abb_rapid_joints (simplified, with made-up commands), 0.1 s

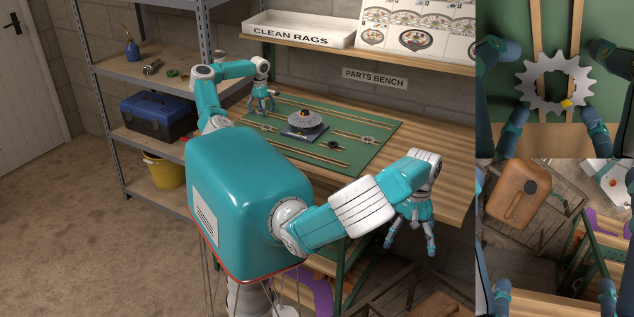R joints 21 140 -7 127 -42 73 115, 294 -383 1002, 0 0 -100, 0 100 0, 126, tips 0 -73 123, 72 0 123, 0 72 123, -72 0 123. L joints 70 100 -74 79 -74 83 -112, 410 631 883, 0 1 -100, -30 -96 -1, 73, tips 0 43 123, 43 0 123, 0 -43 123, -43 0 123. Torso joints 325. Base. Camera -417 -983 1824, 33 77 -55, 90 -44 -7
T_ROB_R: MoveAbsJ [21.2,139.8,-6.8,127.1,-42.1,73.0,115.3], v10, fine, tool0;
T_ROB_R: g_MoveTo 126.1;
T_ROB_R: Set_thumb [0.0,-72.6,123.2];
T_ROB_R: Set_index [72.4,0.0,123.3];
T_ROB_R: Set_middle [0.0,72.4,123.3];
T_ROB_R: Set_ring [-72.4,0.0,123.3];
T_ROB_L: MoveAbsJ [70.4,100.5,-74.0,79.3,-74.3,82.9,-112.4], v10, fine, tool0;
T_ROB_L: g_MoveTo 73.3;
T_ROB_L: Set_thumb [0.0,43.4,123.2];
T_ROB_L: Set_index [43.0,0.0,122.9];
T_ROB_L: Set_middle [0.0,-43.3,123.5];
T_ROB_L: Set_ring [-43.1,0.0,123.0];
Set_torso [325.3];
Set_base [0.0,0.0,0.0];

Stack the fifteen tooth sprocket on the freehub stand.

T_ROB_R: MoveAbsJ [20.9,139.8,-6.7,127.1,-42.1,72.9,115.4], v20, fine, tool0;
T_ROB_R: Set_index [72.3,0.0,123.3];
T_ROB_R: Set_ring [-72.3,0.0,123.3];
T_ROB_L: MoveAbsJ [71.1,100.5,-75.7,79.5,-74.1,82.0,-112.5], v80, fine, tool0;
T_ROB_L: g_MoveTo 73.5;
T_ROB_L: Set_thumb [0.0,43.7,123.2];
T_ROB_L: Set_index [43.3,0.0,123.0];
T_ROB_L: Set_middle [0.0,-43.6,123.5];
T_ROB_L: Set_ring [-43.4,0.0,123.0];
Set_base [-0.1,0.0,0.0];
